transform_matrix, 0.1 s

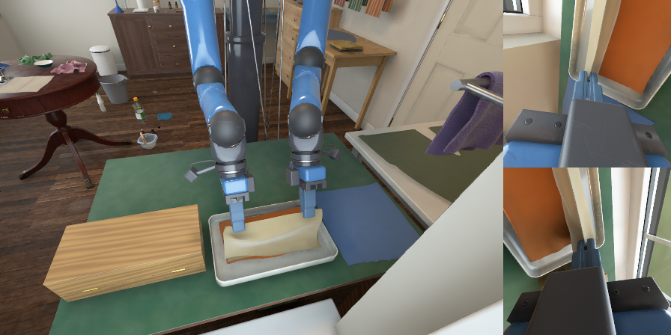R 709 -214 111, 49 0 -87, 87 -1 49, 2. L 711 -39 111, 48 -1 -88, -88 1 -48, 2. Base. Camera 1011 -275 569, -71 21 -67, 25 97 3
right matrix: 0.010 0.874 0.486 0.709 1.000 -0.009 -0.005 -0.214 0.000 0.486 -0.874 0.111; gripper: 0.002
left matrix: -0.014 -0.879 0.476 0.711 -1.000 0.012 -0.008 -0.039 0.001 -0.476 -0.880 0.111; gripper: 0.002
base: 0.000 0.000 0.000

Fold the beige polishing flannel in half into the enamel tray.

right matrix: 0.010 0.879 0.477 0.698 1.000 -0.005 -0.011 -0.214 -0.007 0.477 -0.879 0.102; gripper: 0.000
left matrix: -0.014 -0.880 0.475 0.700 -1.000 0.012 -0.007 -0.038 0.000 -0.475 -0.880 0.102; gripper: 0.000
